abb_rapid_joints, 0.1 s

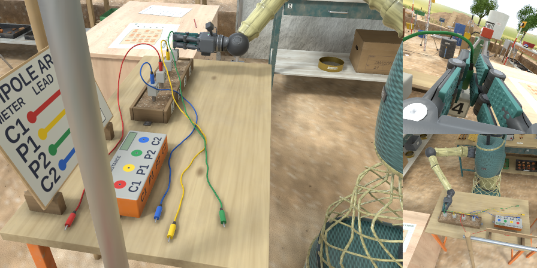R joints 120 40 37 111 -16 58 136, 920 -202 147, 99 14 2, 14 -99 0, 12. Torso joints 519. Camera 436 1025 606, 25 -79 -56, -95 -30 0
MoveAbsJ [119.6,39.6,37.3,110.6,-16.4,58.3,135.9], vmax, fine, tool0;
g_MoveTo 11.8;
Set_torso [519.0];

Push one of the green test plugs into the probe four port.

MoveAbsJ [119.2,39.6,37.3,110.4,-16.4,58.0,136.1], vmax, fine, tool0;
g_MoveTo 0.0;
